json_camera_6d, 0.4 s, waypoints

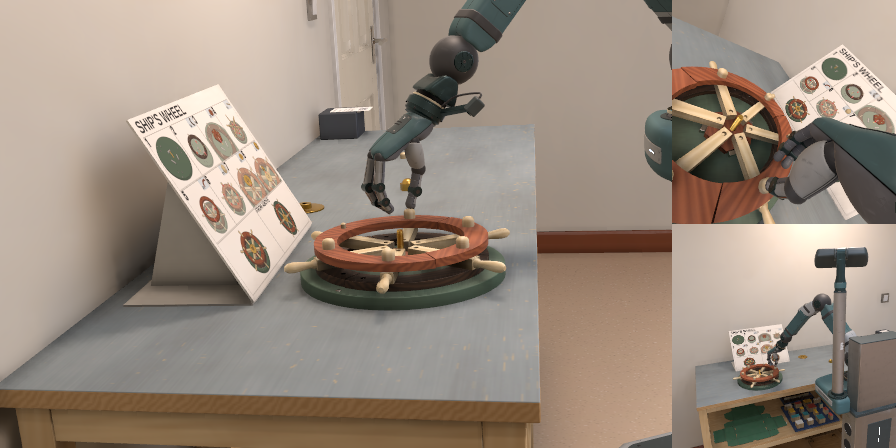R 97 -34 1417, 8 96 25, -95 15 -28, 23, tips 15 27 124, 24 65 125, 7 65 125. Base. Camera 417, -7 -97 -25
{"arm": {"position": [0.097, -0.034, 1.417], "rotation": [0.306, 0.215, -0.927, -0.948, 0.155, -0.277], "gripper": 0.023, "thumb": [0.015, 0.027, 0.124], "index": [0.024, 0.065, 0.125], "middle": [0.007, 0.065, 0.125]}, "base": [0.000, 0.000, 0.000]}

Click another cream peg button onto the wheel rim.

{"arm": {"position": [0.098, -0.067, 1.439], "rotation": [0.262, 0.221, -0.940, -0.961, 0.146, -0.233], "gripper": 0.032, "thumb": [0.014, 0.024, 0.124], "index": [0.024, 0.070, 0.125], "middle": [0.007, 0.070, 0.125]}, "base": [0.000, 0.000, 0.000]}
